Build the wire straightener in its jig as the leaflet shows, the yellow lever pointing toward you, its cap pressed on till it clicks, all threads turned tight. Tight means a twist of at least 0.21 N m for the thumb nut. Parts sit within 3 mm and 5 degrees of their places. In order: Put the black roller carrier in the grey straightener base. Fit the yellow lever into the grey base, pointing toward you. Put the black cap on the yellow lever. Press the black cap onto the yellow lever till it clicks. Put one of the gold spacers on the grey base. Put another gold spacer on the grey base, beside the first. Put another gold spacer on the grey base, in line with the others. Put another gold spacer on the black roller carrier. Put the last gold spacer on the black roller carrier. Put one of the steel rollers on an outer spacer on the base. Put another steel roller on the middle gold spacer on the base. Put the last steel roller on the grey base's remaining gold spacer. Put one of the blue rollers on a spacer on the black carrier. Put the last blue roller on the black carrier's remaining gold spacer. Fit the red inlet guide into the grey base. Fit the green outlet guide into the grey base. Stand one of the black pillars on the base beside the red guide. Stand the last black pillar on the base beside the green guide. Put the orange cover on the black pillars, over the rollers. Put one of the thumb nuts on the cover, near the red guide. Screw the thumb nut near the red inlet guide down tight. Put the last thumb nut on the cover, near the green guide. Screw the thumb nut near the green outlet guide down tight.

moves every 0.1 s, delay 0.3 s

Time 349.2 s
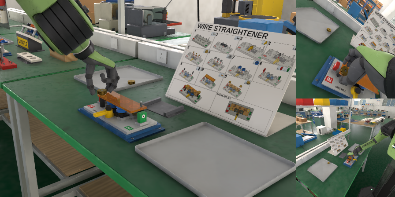C520 R465582499499600500581501558042t515518625i524575625m506575625r490540566e460520412

hold
R500500500
hold
R500500501
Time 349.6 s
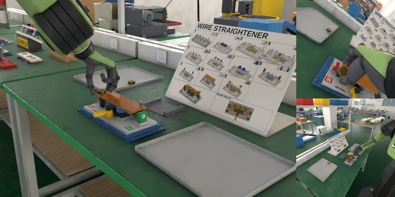C520 R465582499499600500581501558042t515518625i524575625m506575625r490540566e460520412

hold
hold
R495499506500499500500
R490498511500497501500
R483498509500496502500
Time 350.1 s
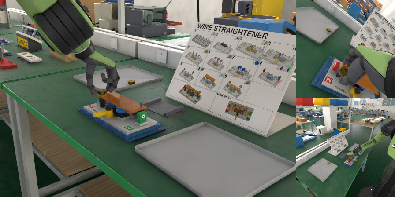C520 R465582499499600500581501558042t515518625i524575625m506575625r490540566e460520412

R481498501499496502500
R493499488
R509500477500501499500
R521502472500503499500
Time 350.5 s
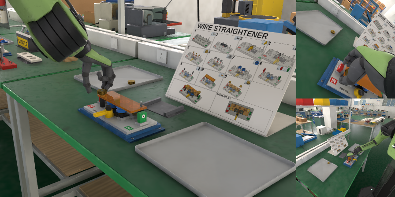C520 R460582502497600499579503562042t515518625i524575625m506576625r490540566e456524414

R524503472499504499500m498493499
R517502488500504498500m499492499
R507500510i498494500m500498500
R493500526i500499500
